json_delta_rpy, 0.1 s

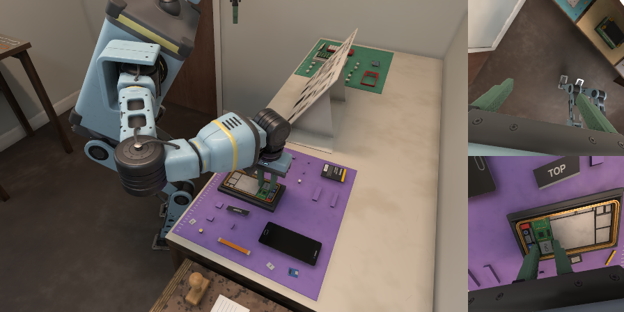R 429 -426 33, 2 4 -100, -89 46 0, 25. L 345 429 209, 0 0 -100, 0 -100 0, 110. Base. Camera 332 -1022 689, 0 74 -68, 100 0 0

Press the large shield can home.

{"right": {"position": {"x": -0.1, "y": 0.1, "z": 2.8}}}
